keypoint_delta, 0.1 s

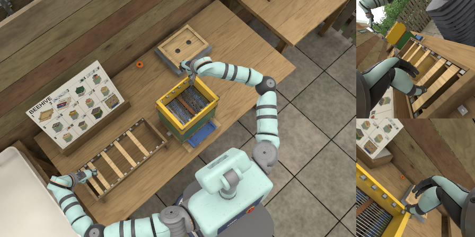R 27 1380 727, -1 100 0, -67 -1 74, 34, tips 12 16 105, 18 62 105, 3 63 105. L -435 1539 245, 3 100 3, -78 5 -63, 34, tips 13 -16 105, 18 -62 105, 4 -63 105. Base. Camera 1740, -1 94 34, 100 1 0

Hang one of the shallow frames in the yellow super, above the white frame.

R500500500t500500500i500500500m500500500 L491503497499500496497502499t500500500i500500500m500500500 B500500500
